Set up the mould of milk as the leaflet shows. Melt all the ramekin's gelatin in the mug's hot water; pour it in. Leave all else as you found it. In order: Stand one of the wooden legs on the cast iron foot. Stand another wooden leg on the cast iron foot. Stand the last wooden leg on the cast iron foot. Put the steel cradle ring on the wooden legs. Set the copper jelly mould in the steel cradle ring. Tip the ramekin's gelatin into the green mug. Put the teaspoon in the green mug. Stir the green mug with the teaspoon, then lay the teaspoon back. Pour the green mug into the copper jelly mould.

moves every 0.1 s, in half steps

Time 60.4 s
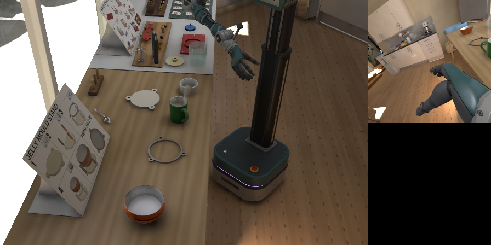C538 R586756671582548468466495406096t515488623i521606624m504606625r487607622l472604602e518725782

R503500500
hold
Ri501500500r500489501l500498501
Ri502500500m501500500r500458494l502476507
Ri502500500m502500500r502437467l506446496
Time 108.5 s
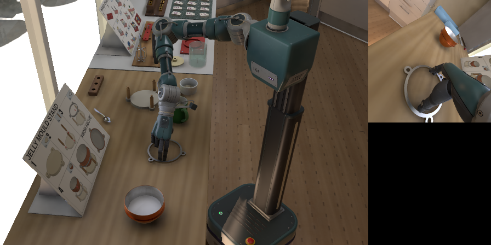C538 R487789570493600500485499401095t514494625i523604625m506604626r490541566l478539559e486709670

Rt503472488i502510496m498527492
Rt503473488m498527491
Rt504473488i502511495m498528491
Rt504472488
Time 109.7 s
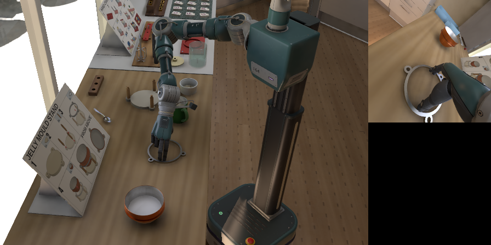C538 R487788570493600501485499401095t515495625i524606624m507605626r490541566l478539559e486709669

Rt505471487m498530488
R503502500i502511495m497531488
Rt506471487
R503504500t506471487
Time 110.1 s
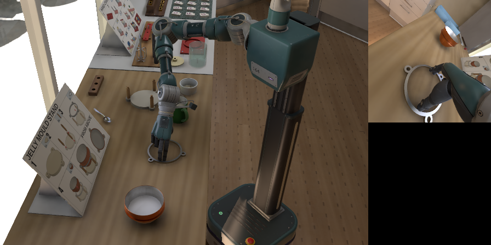C538 R487788570493600501485500401096t516496625i524606624m507605625r490541566l478539559e486709669

Rt506471487
Rt505471488m497531488
Rt505471488
Ri502509496
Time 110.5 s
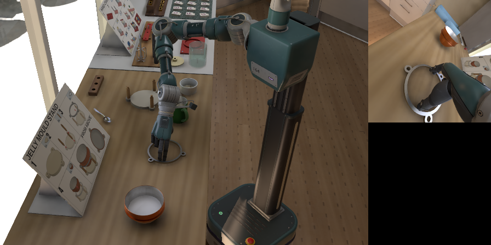C538 R487788570493600501485500401095t516496625i524607624m507606625r490541566l478539559e486709669

R503504500
Rt504470488
Rt504469487i502508497m496530488
Ri502507497
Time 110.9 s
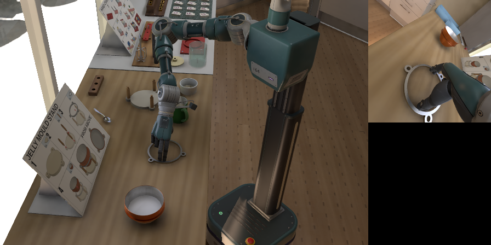C538 R487788570493600501485500401096t516497625i524608623m507606625r490541566l478539559e486709669

Rt504468486
Ri502506497
Rt504468486
R503498500500500500500t504468486i502506498
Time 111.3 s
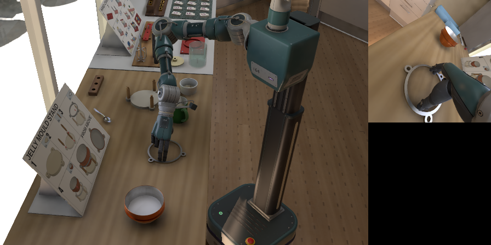C538 R487788569493600501485500401096t516497625i524608623m506606625r490541566l478539559e486709669

R501484501499500501500i501504499
R501468504
R493446518496506501500t503467486
R484434535499510501500
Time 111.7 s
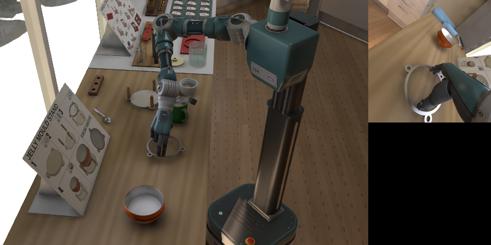C538 R486781572492600500483499402095t517497625i524608624m506606625r490541566l478539559e487707672

R467434558500518500500i502503498
R455444575500522500500
R451454587499526499500t503467486i501502499
R452458591499528499500i501501500
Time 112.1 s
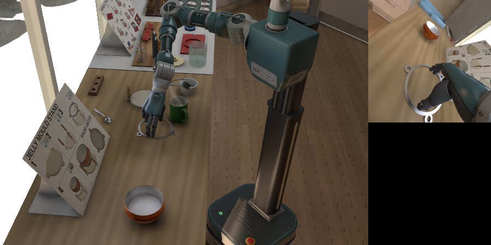C538 R476770588493600500467498406095t516497625i524608623m506606625r490541566l478539559e494698686

R455460594500528500500t503467485i500499500
R457462596500526500500t503466485i500497501
R462464599500526500500i500496502
R466466600500526500500m498532488
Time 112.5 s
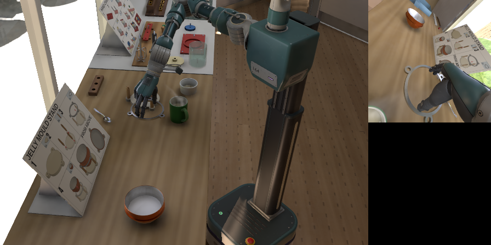C538 R468763608493600501450498414095t515495625i524605625m505605626r490541566l478539559e507690701

R472472603500528500500t504467485i499500501m499532488
R476476604500528500500i499502500e576474549
R482484607501528499500m500533487
R485490607500528500500t505467485
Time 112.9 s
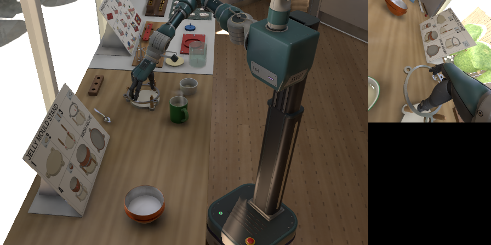C538 R462759630494600502434498425095t515495625i524605624m506604626r490541566l478539559e522684711

R490502610500528500500t505467484
R493510607500528500500t504467484m499534486
R499520596501526499500t503466484m499534486
R499526582501524499500t504466483e535494510
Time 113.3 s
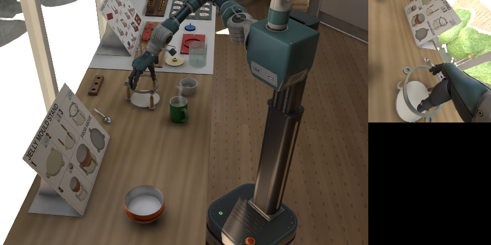C538 R461762651495600503421498439096t515494625i524605624m506604626r490541566l478539559e535678716

R499530554501516501500
R501530530501508501500
R501520510500504500500
R501506501t504466482
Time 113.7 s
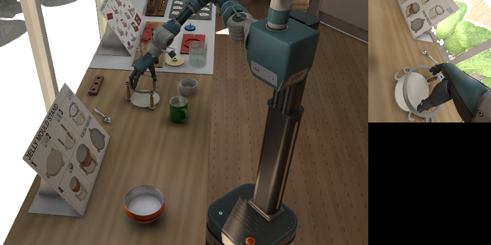C538 R461767658495600503417498444096t515494625i523605624m506604626r490541566l478539559e538679717

hold
R503498497t505465482
Ri500502500
hold
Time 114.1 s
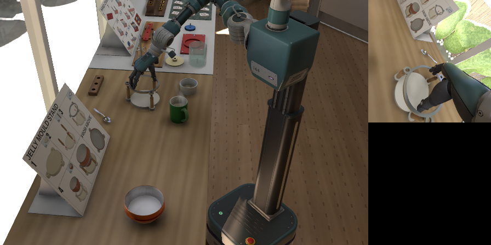C538 R461767658495600503417498444096t516494625i523605624m506604626r490541566l478539559e538679717

hold
Rt503465481i501502499
Rt502465481
hold
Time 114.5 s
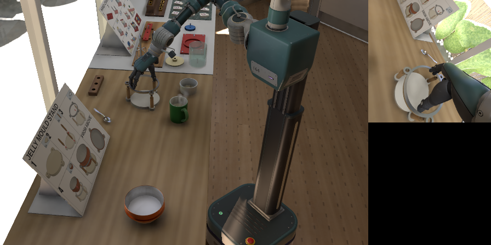C538 R461767658495600503417498444096t514494625i524605624m507604626r490541566l478539559e538679717

Rt502465481
Rt503465482i500501500
Rt503465482i500499500
Rt503466482i500498500
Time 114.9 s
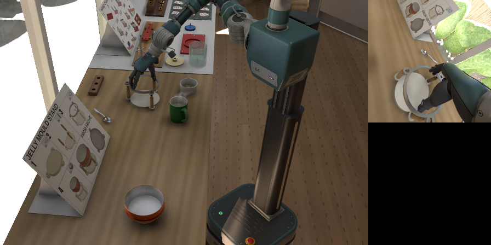C538 R461767657495600503417498444095t513494625i524604624m507604626r490541566l478539559e538679717

Rt503466483i500499500
Rt504467483i500502500
hold
hold
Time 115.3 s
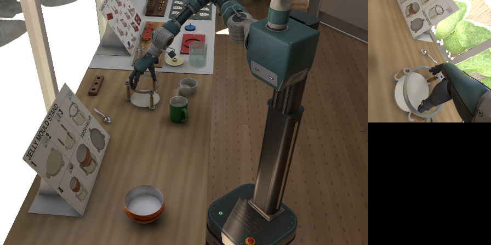C538 R461767658495600503417498444095t513494625i524604625m506604626r490541566l478539559e538679717

Ri500502499
hold
R503500494499500499500t504467484i500503499
R503504489497502497500
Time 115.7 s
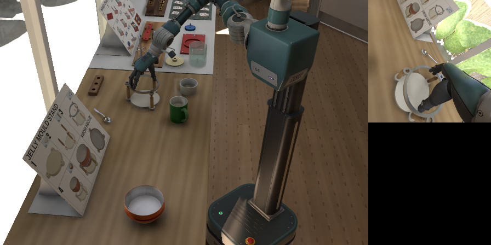C538 R461767657496600503417498444096t513494625i524605625m506604626r490541566l478539559e538679717

R503504489t504467484
Ri500503499
hold
Rt503466483
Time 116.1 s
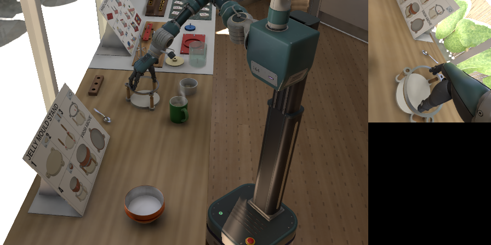C538 R461768656497600502416498445096t514494625i523605625m506604626r490541566l478539559e537680716

Rt502466483
hold
R503498497i500504498
hold
